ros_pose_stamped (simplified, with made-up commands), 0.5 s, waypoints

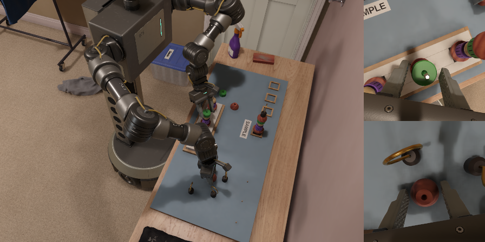R 632 -307 31, 20 6 -98, 26 -97 0, 50. L 479 -90 142, 38 -18 -91, -42 -91 0, 48. Camera 825 -878 1236, -31 51 -81, 86 52 0
right_pose: {position: {x: 0.6318, y: -0.3074, z: 0.0309}, orientation: {x: -0.986, y: -0.130, z: -0.102, w: 0.016}}
right_gripper: {position: 0.0498}
left_pose: {position: {x: 0.4787, y: -0.0897, z: 0.1415}, orientation: {x: 0.953, y: -0.211, z: 0.211, w: 0.047}}
left_gripper: {position: 0.0479}

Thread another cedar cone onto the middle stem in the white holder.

right_pose: {position: {x: 0.6309, y: -0.3020, z: 0.0393}, orientation: {x: -0.986, y: -0.129, z: -0.104, w: 0.015}}
right_gripper: {position: 0.0337}
left_pose: {position: {x: 0.4712, y: -0.0856, z: 0.1450}, orientation: {x: 0.953, y: -0.211, z: 0.211, w: 0.047}}
left_gripper: {position: 0.0491}
